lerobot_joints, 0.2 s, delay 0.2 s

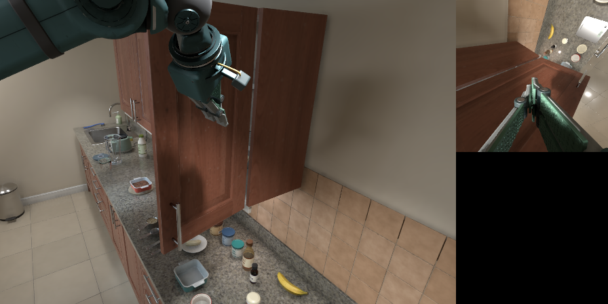R joints 60 -4 66 39 69 -136, 514 -488 1839, 69 -3 -72, -67 36 -65, 0. Torso joints 295. Camera -125 -629 2017, 91 16 -39, 18 -98 3
{"j1.pos": 60.2, "j2.pos": -4.3, "j3.pos": 65.8, "j4.pos": 38.9, "j5.pos": 68.7, "j6.pos": -135.9, "grip.pos": 0, "t1.pos": 294.6}

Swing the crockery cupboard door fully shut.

{"j1.pos": 56.4, "j2.pos": -3.2, "j3.pos": 63.3, "j4.pos": 38.1, "j5.pos": 64.8, "j6.pos": -133.3, "grip.pos": 0, "t1.pos": 294.6}
